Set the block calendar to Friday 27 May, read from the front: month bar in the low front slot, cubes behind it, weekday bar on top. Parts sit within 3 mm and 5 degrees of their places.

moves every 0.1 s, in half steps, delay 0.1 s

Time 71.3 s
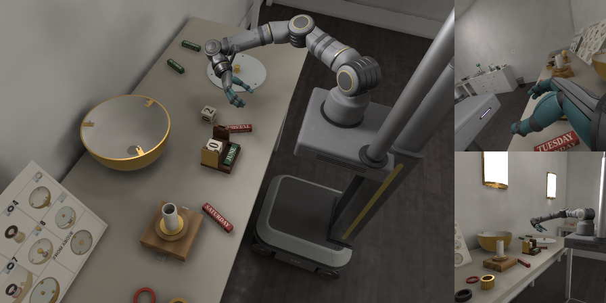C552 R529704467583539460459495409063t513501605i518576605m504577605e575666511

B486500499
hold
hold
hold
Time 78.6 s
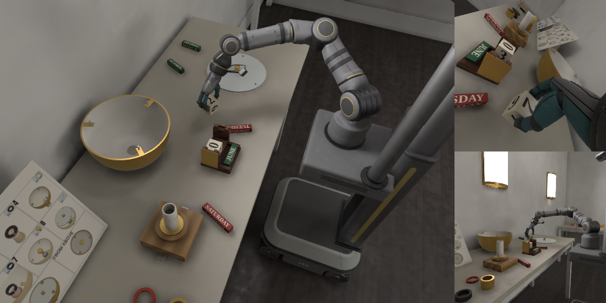C552 R496717473500600501430500428041t513510604i518564605m503565605e589662504

R511456454498546501500
R511460454500546500500
R512464453499546498500
R512468453499546498500
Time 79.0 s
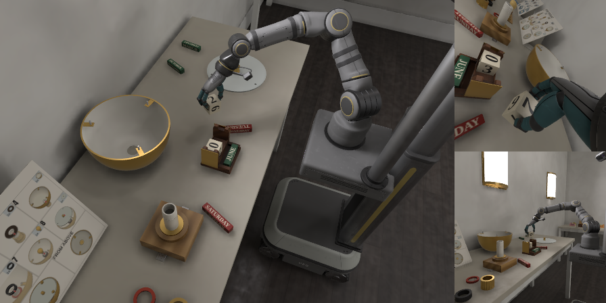C552 R497710466500600500414500449041t513510604i518564605m503565605e594649496

R512472452500546500500
R511476450500546500500
R512480449500546500500
R513482451500546500500
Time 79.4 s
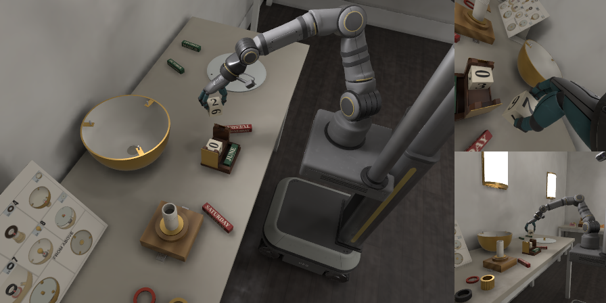C552 R499705457500600500403500474041t513510604i518564605m503565605e598637482

R513486451500546500500
R511490450500548500500
R512496449500548500500
R512506452500548500500
